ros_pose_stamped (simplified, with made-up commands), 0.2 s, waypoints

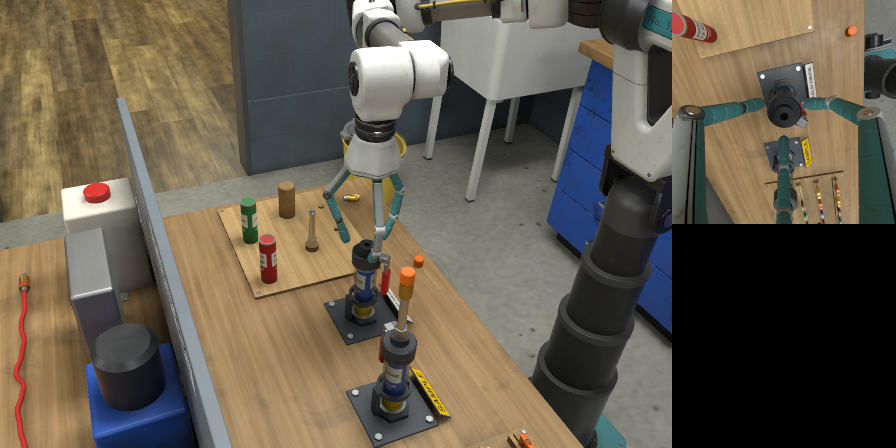R 469 -113 166, 0 0 -100, -74 68 0, 59, tips 0 -36 199, 31 18 200, -31 18 200. Base. Camera 842 607 804, -32 -73 -60, -92 38 2
pose: {position: {x: 0.4692, y: -0.1126, z: 0.1664}, orientation: {x: 0.402, y: -0.915, z: 0.000, w: 0.002}}
gripper: {position: 0.0591}
thumb: {thumb_x: 0.0000, thumb_y: -0.0360, thumb_z: 0.1991}
index: {index_x: 0.0307, index_y: 0.0180, index_z: 0.1996}
middle: {middle_x: -0.0313, middle_y: 0.0181, middle_z: 0.1996}
base: {forward: 0.0000, left: 0.0000, turn_left: 0.000}

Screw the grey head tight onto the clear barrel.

pose: {position: {x: 0.4683, y: -0.1133, z: 0.1473}, orientation: {x: 0.541, y: -0.841, z: 0.000, w: 0.002}}
gripper: {position: 0.0590}
thumb: {thumb_x: 0.0000, thumb_y: -0.0362, thumb_z: 0.1991}
index: {index_x: 0.0304, index_y: 0.0177, index_z: 0.1997}
middle: {middle_x: -0.0315, middle_y: 0.0181, middle_z: 0.1996}
